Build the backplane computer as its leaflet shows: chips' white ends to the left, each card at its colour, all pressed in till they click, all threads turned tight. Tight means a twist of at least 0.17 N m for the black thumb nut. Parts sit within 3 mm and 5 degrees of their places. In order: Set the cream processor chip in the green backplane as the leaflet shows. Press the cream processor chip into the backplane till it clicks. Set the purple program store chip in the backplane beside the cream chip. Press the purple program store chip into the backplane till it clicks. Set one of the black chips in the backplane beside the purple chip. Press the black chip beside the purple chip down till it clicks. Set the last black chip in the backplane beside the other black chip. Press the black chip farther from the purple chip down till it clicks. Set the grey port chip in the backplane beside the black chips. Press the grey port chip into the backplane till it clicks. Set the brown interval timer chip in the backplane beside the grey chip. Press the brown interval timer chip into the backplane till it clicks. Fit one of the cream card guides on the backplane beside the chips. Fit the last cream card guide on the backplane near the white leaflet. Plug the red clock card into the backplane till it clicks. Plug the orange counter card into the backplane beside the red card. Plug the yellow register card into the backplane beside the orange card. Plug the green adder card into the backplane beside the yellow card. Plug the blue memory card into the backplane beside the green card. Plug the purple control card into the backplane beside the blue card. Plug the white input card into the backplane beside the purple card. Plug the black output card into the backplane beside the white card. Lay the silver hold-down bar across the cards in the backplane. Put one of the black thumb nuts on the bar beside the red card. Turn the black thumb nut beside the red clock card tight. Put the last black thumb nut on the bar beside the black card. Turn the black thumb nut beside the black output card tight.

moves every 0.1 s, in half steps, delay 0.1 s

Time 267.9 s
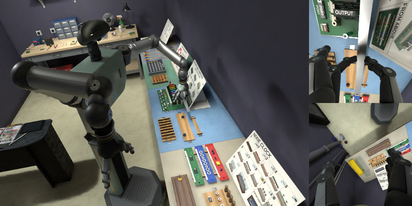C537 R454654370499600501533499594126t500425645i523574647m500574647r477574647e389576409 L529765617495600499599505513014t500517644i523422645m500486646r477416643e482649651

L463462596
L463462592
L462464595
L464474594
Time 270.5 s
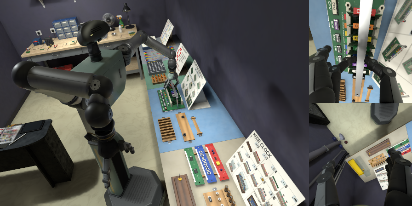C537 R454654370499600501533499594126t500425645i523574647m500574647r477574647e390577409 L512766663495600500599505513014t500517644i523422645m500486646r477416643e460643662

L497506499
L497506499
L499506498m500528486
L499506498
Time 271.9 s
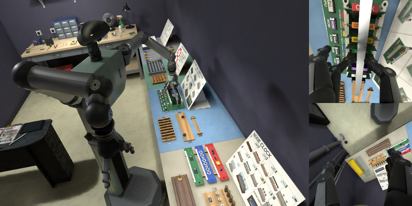C537 R454654370499600501533499594126t500425645i523574647m500574647r477574647e390577409 L511771663497600499599503513014t500517644i523422645m500486646r477416643e462644661

Lt500495498m500508497r500499499
L497498499t500501500m500500501r500501500
Lm500499500r500501501
Lt500501500r500503502
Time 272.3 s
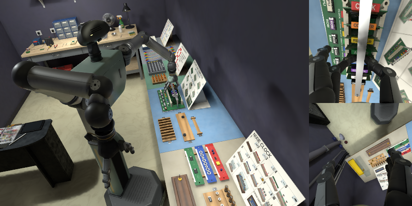C537 R454654370499600501533499594126t500425645i523574647m500574647r477574647e390577409 L511772663497600499599504513016t500518644i523422645m500484646r477415642e462645661

Lt500501500m500500499
Lt500503500i500495498m500497500r500497499
Lt500507500i500489494m500493500r500491494
Lt500508500i500484491m500492500r500488492
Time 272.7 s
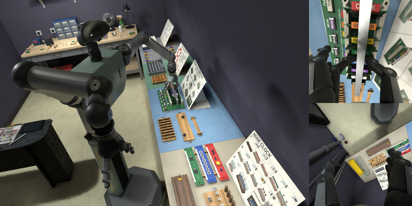C537 R454654370499600501533499594126t500425645i523574647m500574647r477574647e390577409 L511772663497600499599504513019t500520645i523422645m500483646r477417644e462645661

Lt500506500i500484490m500495500r500492494
L497492499t500502500i500486491m500499500r500489491
L499474498t500503500i500491493m500498500r500492493
L503456492500492500500i500494495r500491493
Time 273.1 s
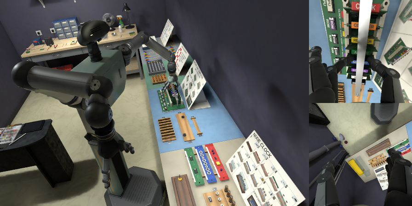C537 R454654370499600501533499594126t500425645i523574647m500574647r477574647e390577409 L511772663497600499599504513032t500526645i523404634m500476646r477406637e462645661

L509448469500470500500t500501500
L521452443500448500500
L539478421500428500500
L551508405500414500500i500499499
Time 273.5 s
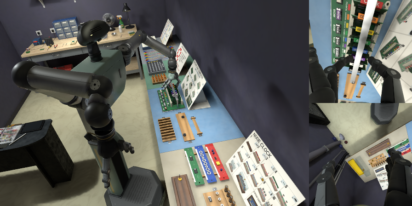C537 R454653370499600501533499594126t500425645i523574647m500574647r477574647e390577409 L514762657497600498594503534036t500528645i523398630m500475646r477398629e459642662

L554524397499408498500
L546528399502408499500e572520469
L534528401500410500500e568514466
L524526395499406498500
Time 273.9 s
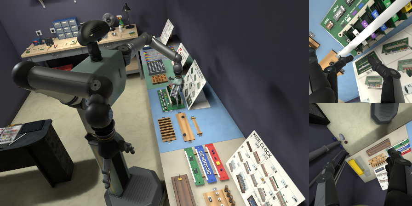C537 R454654370499600501533499594126t500425645i523574647m500574647r477574647e390577409 L525766636499600498555502584036t500528645i523398629m500474646r477398629e471647657

L506526394502406499500
L492528393500410500500
L484528392500410500500
L480532392500410500500
